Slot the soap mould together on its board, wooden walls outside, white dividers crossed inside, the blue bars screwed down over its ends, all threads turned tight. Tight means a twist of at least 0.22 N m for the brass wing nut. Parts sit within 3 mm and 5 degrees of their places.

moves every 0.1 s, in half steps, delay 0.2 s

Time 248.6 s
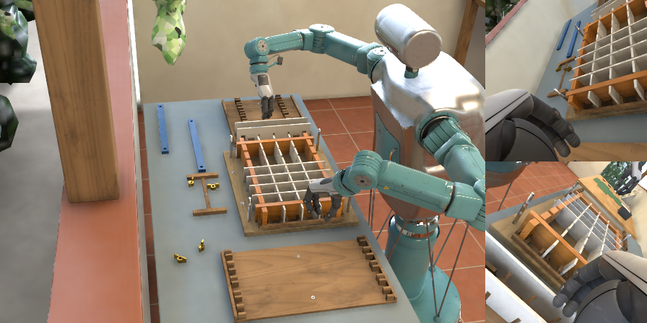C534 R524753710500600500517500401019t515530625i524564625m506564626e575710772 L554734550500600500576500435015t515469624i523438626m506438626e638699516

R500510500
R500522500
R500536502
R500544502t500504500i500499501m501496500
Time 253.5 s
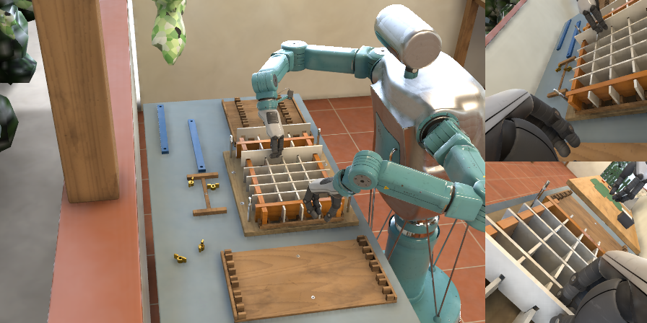C534 R529755650500600500518500402000t515540624i524554625m506554625e549712738 L554734550500600500576500435015t515469624i523438626m506438626e638699516

R500524500
hold
R500504500
hold
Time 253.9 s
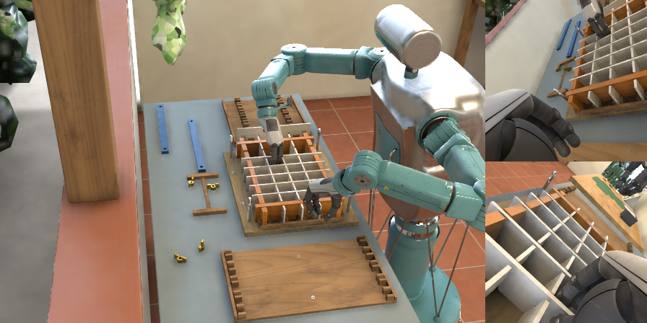C534 R529761650500600500518500402000t515540624i524554625m506554625e549715738 L554734550500600500576500435015t515469624i523438626m506438626e638699516

hold
R500500500t501510497i499495498m500495498
Rt501500500i500500501m500499500
Rt500499500i500501500m500501500
Rt500499500i500502500m500502500
Rt500499499i500502499m500502499
R500498500t500498500i500503500m500503500
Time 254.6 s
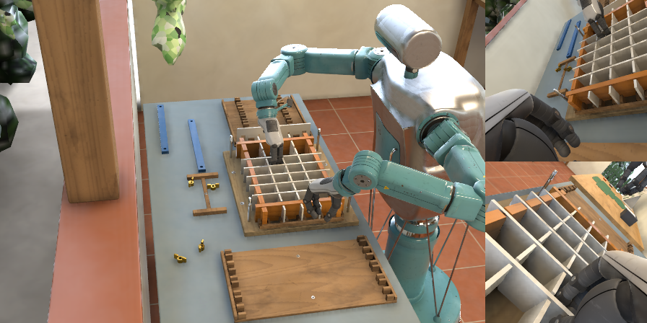C534 R529761650500600500518500402002t515538624i524555626m506555626e549715738 L554734550500600500576500435015t515469624i523438626m506438626e638699516

R500488500t500494500i500506500m500506500e500486500
R500474502t500497500i500503500m500503500
R500456510t500495500i500505500m500505500
R500444520i500503500
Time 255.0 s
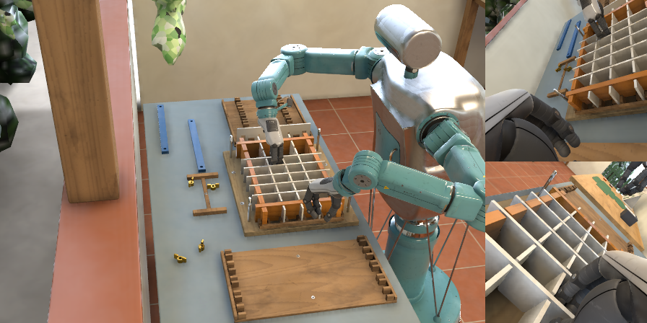C534 R529760650500600500518500402011t515534624i524560625m506560625e549713739 L554734550500600500576500435015t515469624i523438626m506438626e638699516

R496440540
R495448560
R496464579
R495480593500502498500e537490565
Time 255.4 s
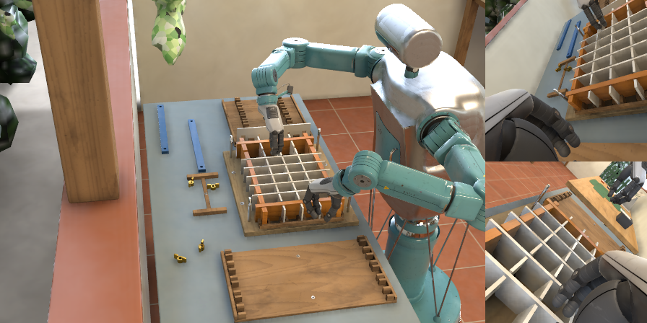C534 R529748656500600500518500402018t515531624i524564625m506564625e552709745 L554734550500600500576500435015t515469624i523438626m506438626e638699516

R493492601e543494566
R491500602e548500563
R493510599e548504555
R494520595e548506551
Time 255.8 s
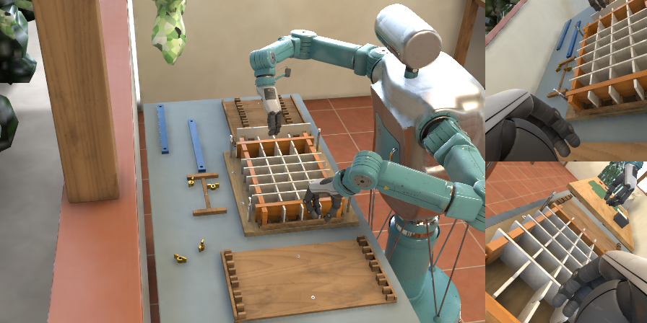C534 R527744676500600500517500401018t515530624i524564625m506564625e561708759 L554734550500600500576500435015t515469624i523438626m506438626e638699516

R493528582
R494532568
R496528548
R498522530
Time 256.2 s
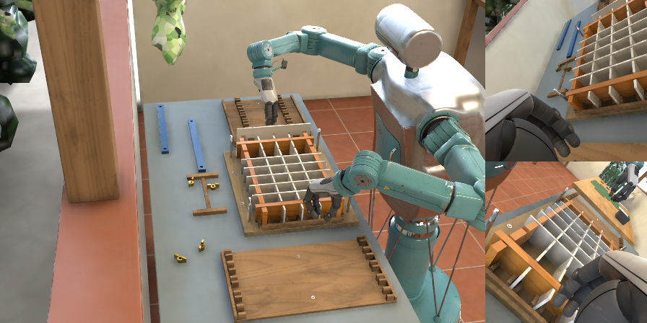C534 R526748693500600500517500401018t515530624i524564625m506564625e568709766 L554734550500600500576500435015t515469624i523438626m506438626e638699516

R499512514
hold
hold
hold
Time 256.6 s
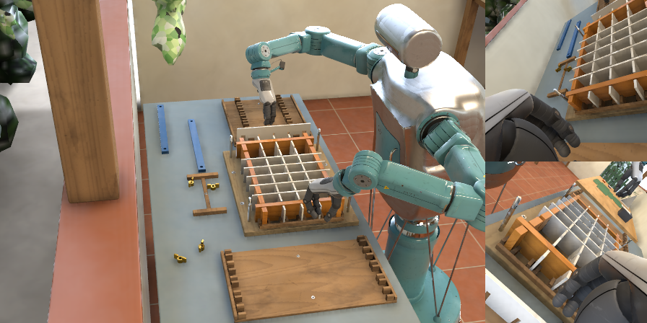C534 R526753700500600500517500401018t515530624i524564625m506564625e571710769 L554734550500600500576500435015t515469624i523438626m506438626e638699516

R500510500
R500520500
R500536500
R500544500t501503500i500497500m501497500
R500542502t501505500i500495500m501495500
